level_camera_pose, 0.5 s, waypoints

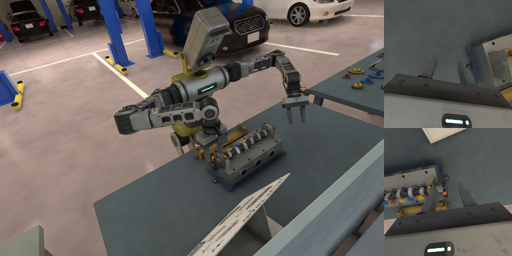R 9 559 598, 0 100 0, -81 0 -59, 50. L 437 632 856, 3 87 -50, -100 0 -5, 50. Base. Camera 758, -8 57 82, 99 14 0
R502640399500600500419500441050 L609658464503587450400500495050 B500500500

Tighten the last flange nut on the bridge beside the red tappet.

R484639386500600500420500440050 L609658464503586450400500494050
